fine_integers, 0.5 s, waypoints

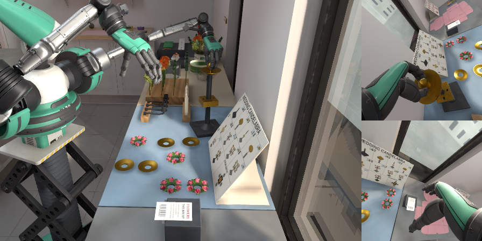R 452 -40 469, -1 0 -100, 100 0 -1, 96, tips 15 -12 123, 21 106 124, 4 106 125, -13 107 122, -28 104 102. L 524 530 344, 3 -3 -100, -70 71 -4, 22, tips 15 -29 124, 24 -66 125, 6 -66 125, -10 -43 56, -22 -42 51. Base. Camera 835 -762 743, -30 84 -46, 94 34 1
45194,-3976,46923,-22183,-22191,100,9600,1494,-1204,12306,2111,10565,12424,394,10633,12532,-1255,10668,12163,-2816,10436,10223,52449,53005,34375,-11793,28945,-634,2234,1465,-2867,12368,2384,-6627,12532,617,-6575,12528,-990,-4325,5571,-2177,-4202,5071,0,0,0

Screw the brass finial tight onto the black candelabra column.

45146,-4016,46928,-22183,-22190,92,9600,1492,-1200,12307,2113,10562,12425,393,10631,12533,-1256,10666,12164,-2816,10434,10224,52292,52891,34527,-15014,27383,-588,2709,1509,-2601,12382,2381,-6923,12530,614,-6884,12549,-1002,-4352,5558,-2138,-4202,5066,0,-1,-1
